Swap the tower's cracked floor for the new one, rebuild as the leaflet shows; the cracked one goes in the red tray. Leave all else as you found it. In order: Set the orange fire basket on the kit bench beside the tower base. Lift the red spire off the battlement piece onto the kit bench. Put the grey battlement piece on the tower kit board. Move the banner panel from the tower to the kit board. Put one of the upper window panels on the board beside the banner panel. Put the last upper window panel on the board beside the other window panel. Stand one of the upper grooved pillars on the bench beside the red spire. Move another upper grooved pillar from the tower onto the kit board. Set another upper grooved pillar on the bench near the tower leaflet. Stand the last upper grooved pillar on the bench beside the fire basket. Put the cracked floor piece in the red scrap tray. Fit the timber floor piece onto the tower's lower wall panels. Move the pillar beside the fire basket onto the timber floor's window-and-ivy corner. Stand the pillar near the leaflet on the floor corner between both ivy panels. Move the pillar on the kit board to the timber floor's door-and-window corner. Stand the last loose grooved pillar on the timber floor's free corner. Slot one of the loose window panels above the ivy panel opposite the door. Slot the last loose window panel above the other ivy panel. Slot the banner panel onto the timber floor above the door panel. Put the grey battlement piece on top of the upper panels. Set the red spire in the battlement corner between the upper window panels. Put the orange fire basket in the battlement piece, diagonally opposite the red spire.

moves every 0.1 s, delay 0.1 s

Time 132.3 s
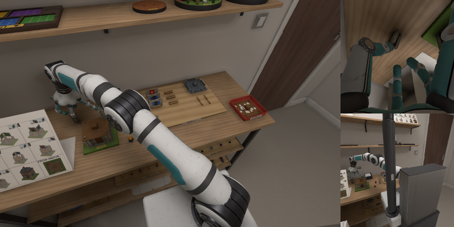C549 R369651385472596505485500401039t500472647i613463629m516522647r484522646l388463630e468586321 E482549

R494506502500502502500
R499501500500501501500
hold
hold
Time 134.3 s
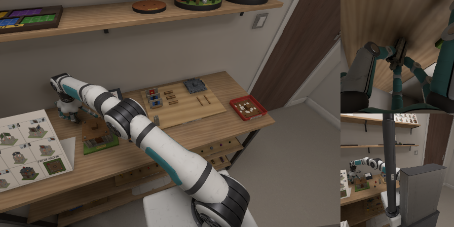C549 R366664386470595507481501402022t500481646i608465634m510516646r489516646l393465634e467590322 E482549

R503484499500502500500i494502505m496490495l506502505
R506476498500507500500i494502505l506502505
R511471497499513499500t500507497i494502504m498493497r502496498l506502504
R516466494499520498500t500508497i495502503m498492497r502495498l503501502
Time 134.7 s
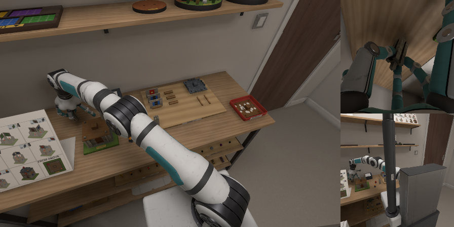C549 R368655386472595509471500404023t500481646i601467639m511516646r489516646l399467639e468583320 E482549

R520464492499525497500t500509495m497491496r502494497l502501501
R523466487500528498500t500511495i495502503r503494497l504501502
R525472484500530498500t500511494i494502503m496490495r503493497
R526478481500531499500l505502503
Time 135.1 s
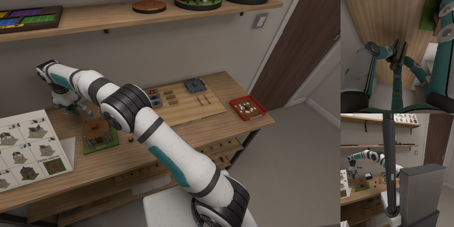C549 R377641381480596519435501424023t500481646i595469642m511516647r489516646l403468642e474567313 E482549

R526485480501530500500i496501502l505502503
R525491479502528501500i496501502
R523497479502526502500
R518502483501519501500
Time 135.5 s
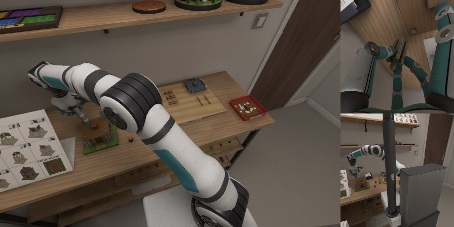C549 R387638373488595528410501457022t500481646i590470645m511516647r489516646l408470644e481555304 E482549

R513504487501511501500
R508503492500505500500
hold
R501499499
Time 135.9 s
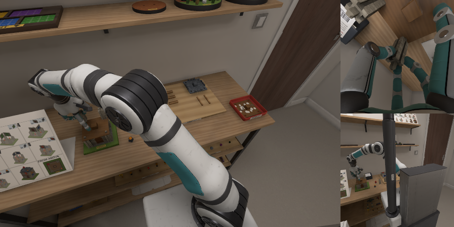C549 R391639369490595529406501467022t500481646i589471645m511516647r489516646l408470644e483552302 E482549

hold
hold
R500498498500499501500
R498499497500498501500m497489495r502492496
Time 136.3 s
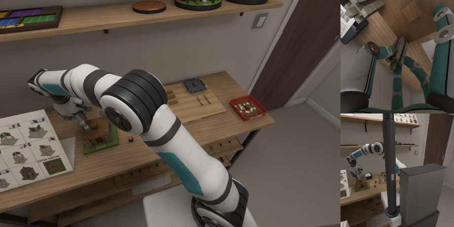C549 R391639369490595529406500466022t500481646i589471645m511516647r489516646l408470644e483552302 E482549

R499501498
R500503499
R501504499
R502505499
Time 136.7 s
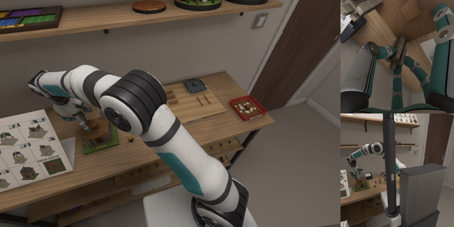C549 R390641369489595529406500465022t500480646i589471645m511515646r489515646l408470644e482553302 E482549

R502505499
R501503500
hold
hold
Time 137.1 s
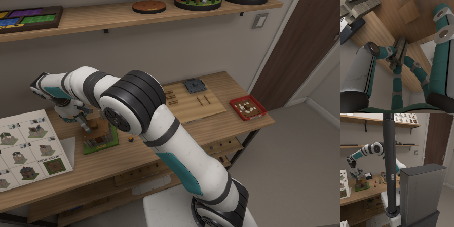C549 R390643369489595529406500465022t500480646i589471645m511515646r489515646l408470644e482553302 E482549

Rm497491495r501493497
Rt500505498m499495498r500497499
Rt500499500m500500501r500501500
R502498499m500501500
Rm501501500r499501500
Rt500500499
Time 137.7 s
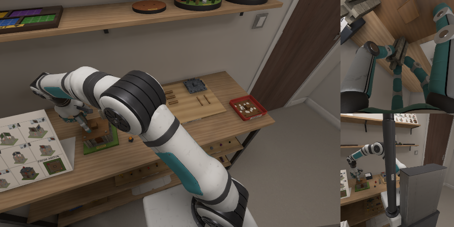C549 R390642369489595529406500465025t500479647i589471645m512517647r489516646l408470644e482553302 E482549

Rt500499500m501501500r498501500
Rt500494500i503499499m504505500r497504500l497499499
R501497499t500493500i513496493r496505500l489496493
R501491499t500495500i517495489l488496492
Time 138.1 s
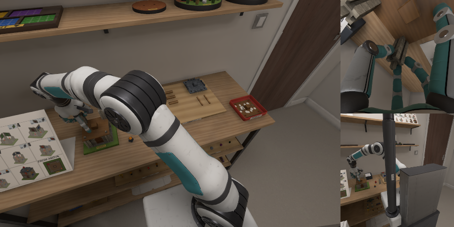C549 R390642369489595529406500465031t500475647i591470644m514519647r487519646l406469644e482553302 E482549

R501484499i515495489
R501481499i512496491r499501501l488496491
R501482500i508497493l491497492
R501487500l492498494
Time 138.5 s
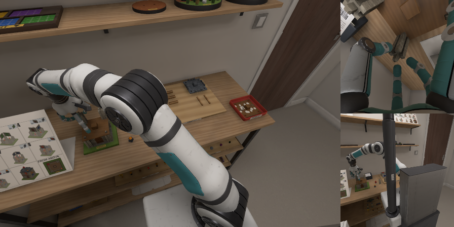C549 R390636369489595529406500465039t500472647i609464633m516522647r484522646l393465634e483552301 E482549

R502490499i503499498
R503491499
R505491499
R510492500
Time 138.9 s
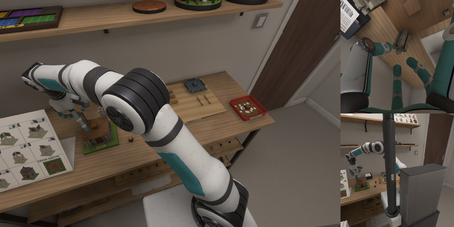C549 R390632369489595529406500465039t500472647i612463629m516522647r484522647l388464630e484551301 E482549

R516493500i501500499
R525494500
R533495500
R544497501
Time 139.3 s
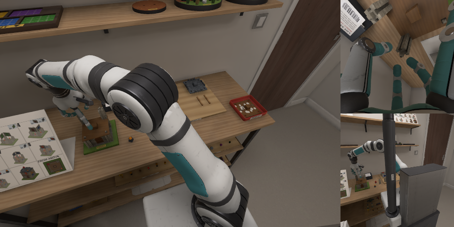C549 R398630369489595529406500465039t500472647i611464631m516522647r484522647l388464630e492545299 E482549

R553500502i503499497
R559504504500501500500
R560507505
R561511506
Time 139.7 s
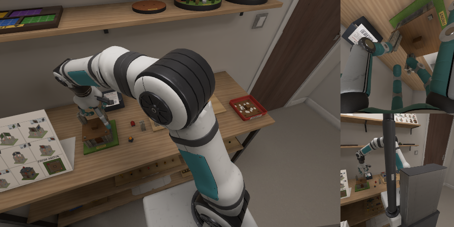C549 R420631370489595529406500465039t500472647i612464630m516522647r484522647l388464630e506537294 E482549

R563513507
R565515508
R565516508500501499500
R564517509
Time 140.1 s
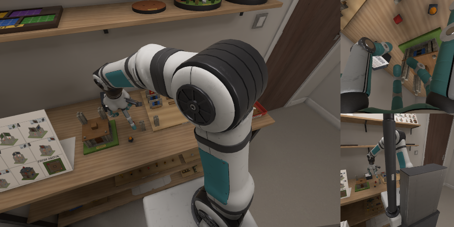C549 R447638374489595529406500466039t500472647i612464630m516522647r484522647l388464630e519532289 E482549

R562517509
R556517508500501500500
R547516506
R533514504
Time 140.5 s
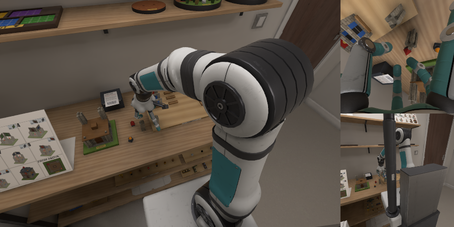C549 R472646377489595529406499467039t500472647i612463630m516522647r484522647l388464630e525531286 E482549

R521512503
R510507501
R504502500
hold
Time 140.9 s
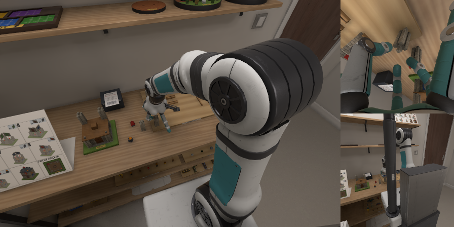C549 R480650378489595529406500467039t500472647i612464630m516522647r484522647l388464630e526531287 E482549

hold
R501508499
R501517499
R501521500
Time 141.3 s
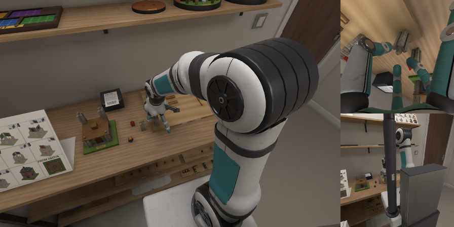C549 R480654378490595529406500467039t500472647i612464630m516522647r484522647l388464630e524532289 E482549

R501519500500501499500t500502500i501500499m499498500r501498500
R501513499t500505500m497495500r503495500
R501507499t500505500
R501502500t500505500m496495500r504495500
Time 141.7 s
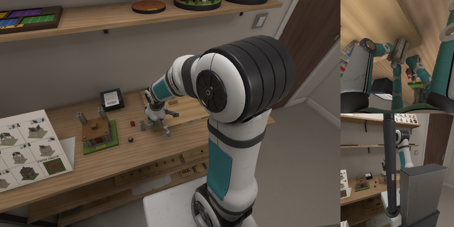C549 R480660378491595529405501467032t500476647i611464631m514519647r486519647l388464630e522533293 E482549

Rt500505500m496495500r504495500
Rt500505500m496495500r504495500
Rt500501500m498497499r504495499
Rt500504497i501499499m497496497r503496497
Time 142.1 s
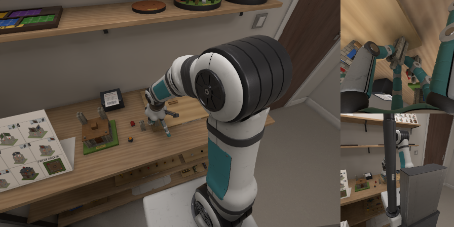C549 R479660378491595529405501468024t500479648i611464631m511516648r489515648l388464630e522533293 E482549

Rt500509495i499500501m495493495r504494495l505501504
R501498499t500513493i495501504m495492494r505492494l506502505
R501492499i493503506m496492495l506502505
R499484499i493502506r504492496l506502505
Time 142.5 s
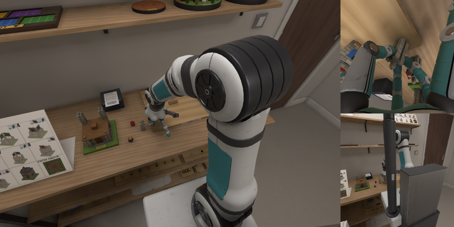C549 R479658378491595529405501468021t500480646i606465635m510514646r490514646l393465634e522533292 E482549

R493475497i494502505m497493496l506502505
R486469494i494502505r503492496l506502504
R477464490i496501503m497492496l506502504
R469464488l507502504
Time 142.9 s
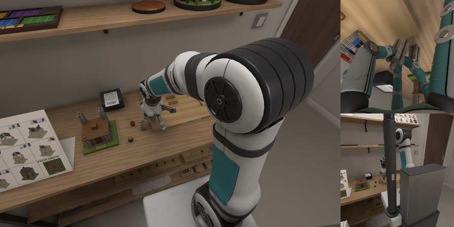C549 R473647376491595529405501468021t500480646i600467640m510515646r490514646l400468639e525531286 E482549

R463470485l507502504
R458478483l507502504
R451485479l507502504
R445491475
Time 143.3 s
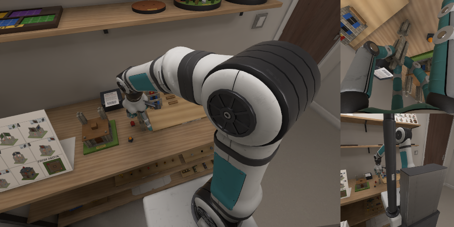C549 R451636368491595529405501468021t500480646i600467640m510514646r490514646l408470644e522531284 E482549

R442496473
R444500474m498492497r502491496l502501501
R451503477
R459504481
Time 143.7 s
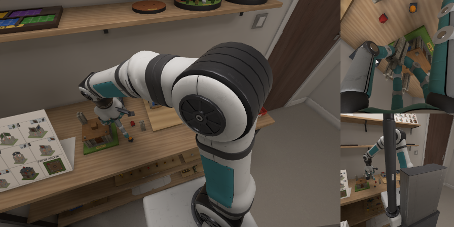C549 R430637358492595529405502468021t500480646i600467640m510514646r490514646l410471645e512533287 E482549

R470505487
R480505491
R491503495
hold
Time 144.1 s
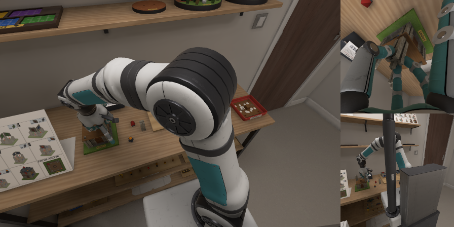C549 R421639354491595529405501468021t500480646i600467640m510514646r490514646l411471645e506536289 E482549

hold
Rm499491496r502491496
R501499500
R501500500500499499500
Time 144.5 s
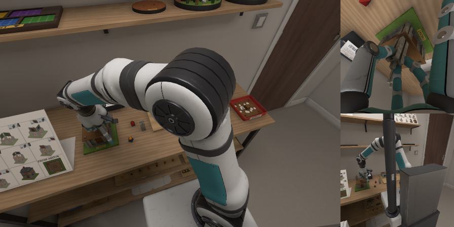C549 R420639354491595529405501468021t500479646i600467640m511514646r490514646l411471645e506536289 E482549

R501501500
R501502500
R501504499
R501505499
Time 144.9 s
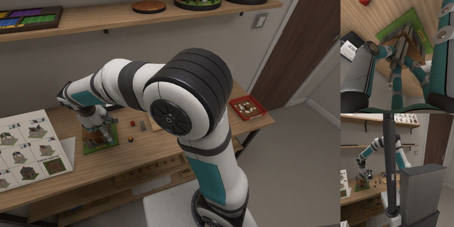C549 R420641354492595529406502467021t500479646i600467640m511514646r490514646l411471645e505536289 E482549

R501505499r501491496
R501504500
R501503500
R502500500500500500500
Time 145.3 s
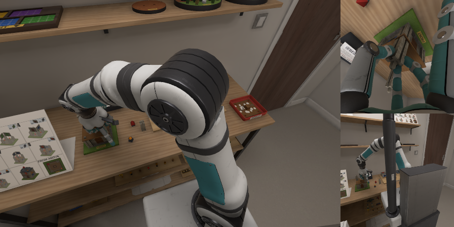C549 R420643354492595529406502467021t500479646i600467640m510514646r490514646l411471645e504536290 E482549

R502499499
hold
Rm498492496r502492496
Rt500506497m500496498r500496498
Rt500499500m501500500r499500500
R501498500
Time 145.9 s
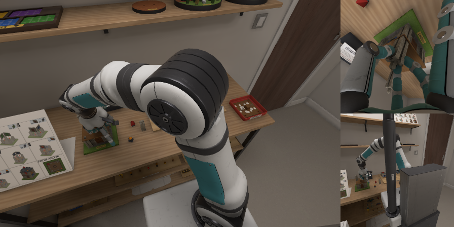C549 R420643354492595529406502467023t500479647i600467640m511515646r489515646l411471645e504536290 E482549

Rt500499500m501501500r499501500
hold
R501499499t500499500m501502500r499502500
Rt500495500i502500499m504505500r496505500l497499499
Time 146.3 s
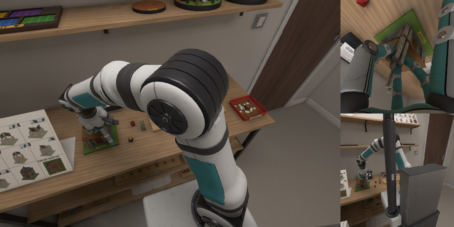C549 R420643354492595529406502467026t500477647i600467640m511516646r489516646l411471645e504536290 E482549

Rt500493499i506498495m505506500r495506500l487496493
R501494499t500496500i508497493l484495490
R502486500t500499500i507498495l484495489
R502481500i507498495l488496490
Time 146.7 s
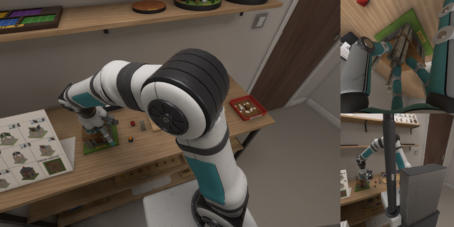C549 R420640354492595529406502467039t500472647i603466637m516521646r484521646l396467637e505536289 E482549

R502482499t500501500i504499496l492497493
R501486499i504499496
R501489499i507498494l497499497
R502490500i509497492
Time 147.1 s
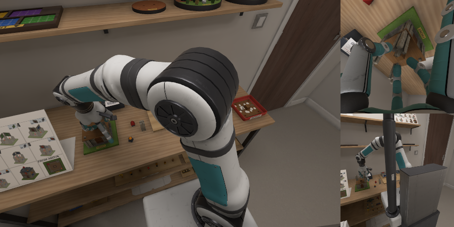C549 R420634354492595529406502467039t500472647i606465635m516522646r484522646l388464630e507535288 E482549

R504491500
R508492500i503499497
R513492500
R521494502
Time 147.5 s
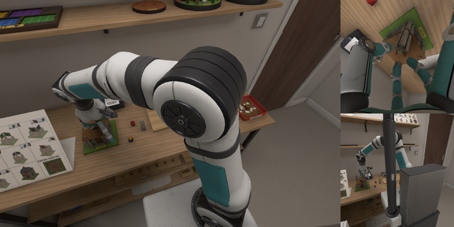C549 R423631355492595529406502467039t500472647i613463629m516522646r484522646l387464629e510534287 E482549

R529498505
R536506510
R541516516500499501500
R544525522
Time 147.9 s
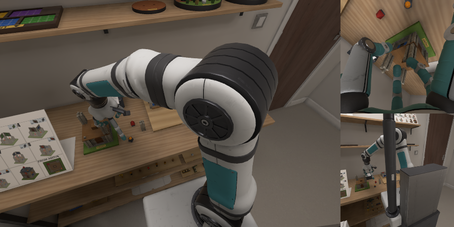C549 R437634359491595529406501466039t500472647i613463629m516522646r484522646l387464629e517532285 E482549

R547532526
R544533525
R539530522501500501500
R530524517
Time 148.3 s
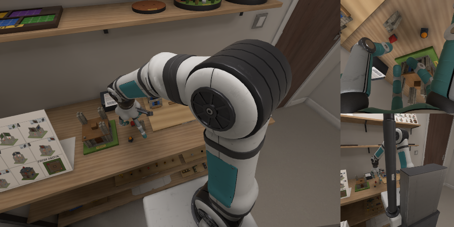C549 R457649370489595529406500466039t500472647i613463629m516522646r484522646l387464629e519532288 E482549

R520519511
R511512505
hold
R502499500
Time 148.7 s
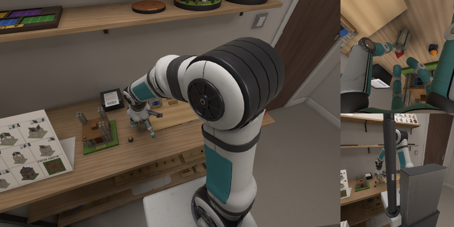C549 R461654373489595529406500466039t500472647i613463629m516522646r484522646l387464629e519533291 E482549

hold
hold
R501505499
R501513499
R501519500499501500500
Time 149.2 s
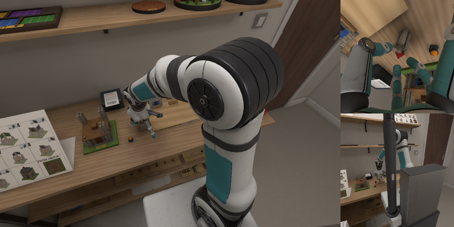C549 R461655373489595529406500466039t500472647i613463629m516522646r484522646l387464629e518533292 E482549

R501519501
R501515500500501500500t500504500m498498500r502497500
R502509499t500505500m497497500r503496500
R502504499t500505500m497497500
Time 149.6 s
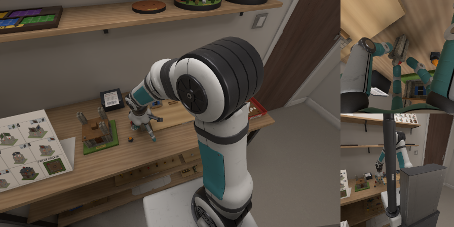C549 R461663373490595529406500467036t500474647i613463629m516521646r484521647l387464629e515535296 E482549

Rt500505500m497496500r503496500
Rt500505500m497496500r503496500
Rt500505500m497496500r503496500
Rt500500499m497496500r501500500
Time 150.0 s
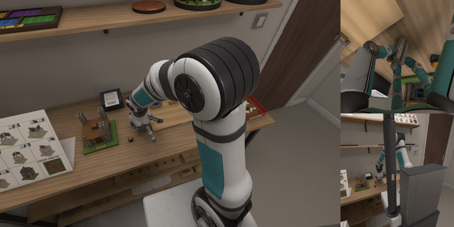C549 R461664373490595529406500467026t500480647i613463629m512517647r488517647l387464629e514535296 E482549

Rt500504498m498497498r502497498l501500501
Rt500508495i495502504m497495496r504494496l503501503
R500495499t500513494i494502505m495493495r506492495l506502505
R500487499i494502505r505493496l506502505
